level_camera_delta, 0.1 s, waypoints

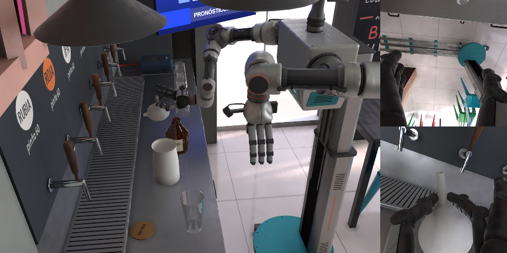R -186 822 1575, -100 -2 -10, -8 -39 92, 12, tips 0 -17 144, 23 85 142, 0 12 146, -23 88 141. L 165 599 864, 0 100 0, -8 0 100, 126, tips 0 76 145, 23 -74 147, 0 -74 147, -23 -74 147. Base. Camera 1008, -2 53 85, 100 4 0

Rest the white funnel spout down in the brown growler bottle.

R509472487537498507488t500515494i500500500m500477489r500502499 L500500500 B500500500
